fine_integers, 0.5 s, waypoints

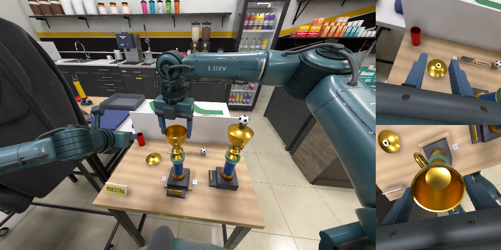R 454 -32 295, 0 0 -100, -41 -91 0, 80. L 521 147 247, 79 -23 -57, -28 -96 0, 36. Base. Camera 116 -15 559, 81 -14 -57, -17 -99 0
45380,-3237,29455,-30708,6592,40,7973,52054,14689,24746,26503,-3777,13820,3644,0,0,0

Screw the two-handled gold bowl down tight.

45425,-3370,29452,-22561,21898,40,6766,52072,14672,24724,26509,-3778,13813,3644,-5,-3,-1
